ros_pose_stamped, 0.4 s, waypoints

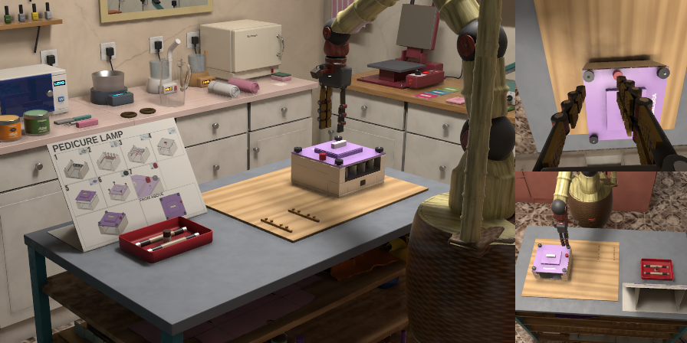R 597 -168 239, 2 0 -100, 99 -13 2, 49. Base. Camera -692 1731 844, 61 -73 -31, -77 -64 0
pose: {position: {x: 0.5971, y: -0.1684, z: 0.2392}, orientation: {x: 0.753, y: 0.658, z: 0.007, w: 0.006}}
gripper: {position: 0.0489}
base: {forward: 0.0000, left: 0.0000, turn_left: 0.000}

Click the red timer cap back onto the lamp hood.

pose: {position: {x: 0.5551, y: -0.1564, z: 0.2682}, orientation: {x: 0.755, y: 0.655, z: 0.003, w: 0.004}}
gripper: {position: 0.1018}
base: {forward: 0.0003, left: 0.0004, turn_left: 0.000}
